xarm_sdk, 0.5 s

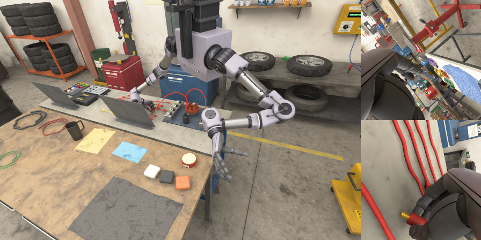R 167 -526 27, -31 47 -83, -75 -66 -9, 12, tips 15 33 124, 22 60 125, 5 60 125, -11 40 59, -27 38 54. L 318 585 446, -25 95 -18, -93 -19 30, 96, tips 15 12 123, 26 -105 124, 5 -106 125, -16 -106 122, -40 -102 103. Base. Camera 704 855 1019, -41 -68 -61, -82 56 -8
right.set_servo_cartesian([167.4, -525.5, 26.8, -173.8, 33.9, -45.2])
right.set_gripper_position(103)
right.move_thumb(14.7, 33.3, 123.9)
right.move_index(21.6, 60.1, 125.2)
right.move_middle(5.0, 59.7, 124.9)
right.move_ring(-11.4, 40.0, 59.3)
right.move_little(-27.2, 37.8, 54.3)
left.set_servo_cartesian([318.4, 585.2, 445.6, 120.4, 69.4, -136.5])
left.set_gripper_position(850)
left.move_thumb(15.0, 12.0, 123.1)
left.move_index(25.9, -105.4, 124.4)
left.move_middle(5.0, -106.2, 125.3)
left.move_ring(-16.1, -106.4, 121.7)
left.move_little(-39.7, -102.0, 103.2)
base.move(0.0, 0.0, 0.0)

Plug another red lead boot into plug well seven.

right.set_servo_cartesian([171.1, -510.1, 81.0, -170.2, 34.8, -49.8])
right.set_gripper_position(0)
right.move_thumb(18.7, 62.8, 110.8)
right.move_index(20.6, 43.3, 118.3)
right.move_middle(5.0, 44.7, 117.9)
right.move_ring(-11.4, 41.0, 56.8)
right.move_little(-27.3, 39.2, 51.7)
left.set_servo_cartesian([318.2, 585.3, 445.6, 120.3, 69.4, -136.5])
base.move(0.1, -0.1, 0.0)
